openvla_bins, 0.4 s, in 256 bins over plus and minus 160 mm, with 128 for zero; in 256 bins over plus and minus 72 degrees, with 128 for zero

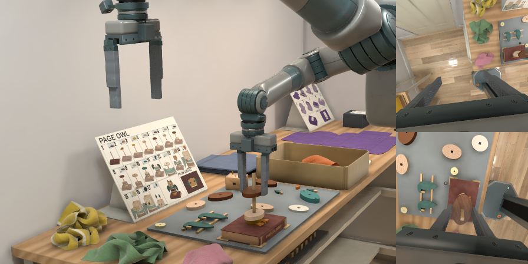R 162 167 1809, 3 98 21, 85 8 -52, 57. L -132 -74 1342, 3 98 20, 55 -19 81, 128. Base. Camera 680, -3 -98 -20

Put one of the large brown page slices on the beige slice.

129 161 135 128 128 128 93 128 128 128 128 128 128 255 128 128 128
